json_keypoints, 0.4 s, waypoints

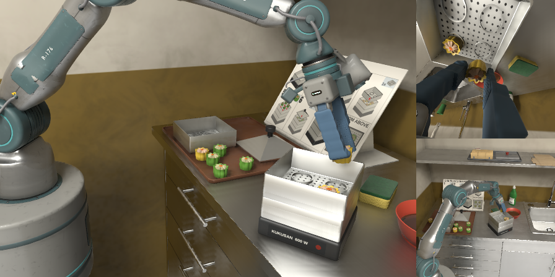R 612 -453 168, 23 -35 -91, 84 54 0, 35. Camera 84 -932 446, 41 83 -37, 90 -43 2
{"arm": {"points": [584.3, -410.9, 276.9, 588.5, -468.3, 168.0, 635.0, -438.4, 168.1]}}

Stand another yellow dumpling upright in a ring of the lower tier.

{"arm": {"points": [583.4, -411.6, 233.3, 587.5, -468.9, 124.4, 633.9, -439.1, 124.4]}}
